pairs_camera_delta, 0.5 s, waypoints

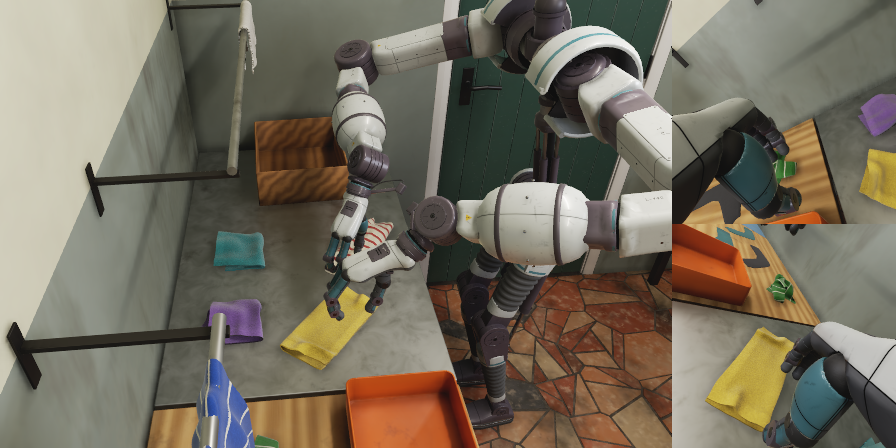R 31 91 1510, -3 82 57, -54 47 -70, 76, tips 21 10 153, 30 106 154, 6 106 155. L 37 166 1175, -19 82 54, 94 -1 34, 50, tips 21 -23 153, 30 -93 155, 6 -93 155. Base. Camera 1913, -1 -80 -60

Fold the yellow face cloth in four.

R: position x=-46 y=+119 z=-60 rotation rx=+2.5 ry=+3.6 rz=+0.8 grip=+1 thumb thumb_x=+0 thumb_y=+0 thumb_z=+0 index index_x=+0 index_y=+0 index_z=+0 middle middle_x=+0 middle_y=+0 middle_z=+0 | L: position x=+0 y=+1 z=+0 rotation rx=+0.1 ry=-0.1 rz=-0.1 grip=+1 thumb thumb_x=+0 thumb_y=+1 thumb_z=+0 index index_x=+0 index_y=+0 index_z=-1 middle middle_x=+0 middle_y=+0 middle_z=-1 | base forward=+0 left=+0 turn_left=+0.0
